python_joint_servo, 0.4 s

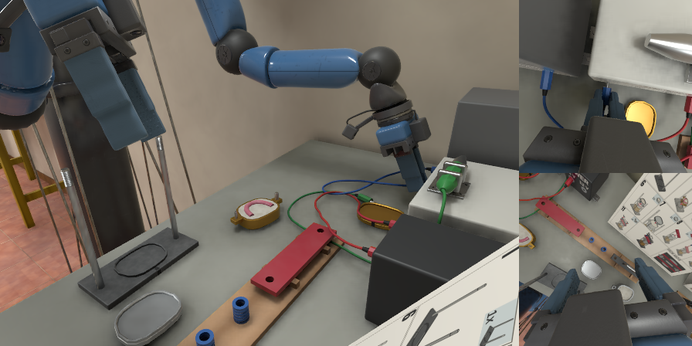R joints 4 1 137 5 -112 -49, 456 -226 259, 42 5 -91, 68 -68 27, 94. L joints 1 15 78 2 -67 -4, 626 223 54, 43 -2 -90, -3 -100 0, 14. Torso joints 802. Base. Camera 737 -407 354, -55 72 -42, 80 59 -4
right.servo_j([0.076, 0.010, 2.384, 0.090, -1.963, -0.850])
right.gripper.move(0.094)
left.servo_j([0.025, 0.266, 1.355, 0.029, -1.177, -0.064])
left.gripper.move(0.014)
torso.move(0.802)
base.move(0.000, 0.000, 0.000)

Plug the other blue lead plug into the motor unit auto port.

right.servo_j([0.074, 0.017, 2.371, 0.089, -1.961, -0.849])
left.servo_j([0.023, 0.329, 1.260, 0.030, -1.121, -0.066])
left.gripper.move(0.000)
base.move(-0.001, 0.000, 0.001)
